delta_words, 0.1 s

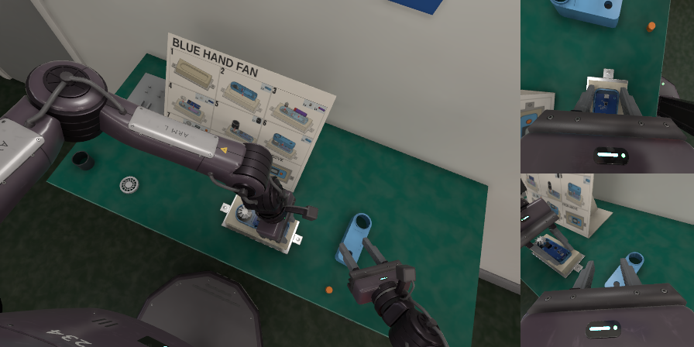R 260 658 96, -19 57 80, 97 0 22, 48. L 112 719 147, 36 92 -15, -37 0 -93, 47. Base. Camera 776, 6 92 38, 100 -6 0

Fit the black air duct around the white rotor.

R right 0 L up 8 away 1 tipaway 0 B500500500
